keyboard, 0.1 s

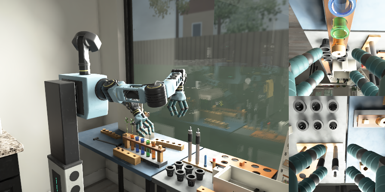R 182 333 1261, -1 100 0, -71 -1 71, 28, tips 18 -23 131, 19 22 131, -19 22 131, -19 -22 131. L 14 488 1385, 46 76 -47, 71 1 70, 39, tips 18 28 131, 19 -27 131, -19 -27 131, -19 27 131. Base. Camera 673, 0 18 98, 100 2 0

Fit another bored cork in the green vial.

L> a18 r2 w15
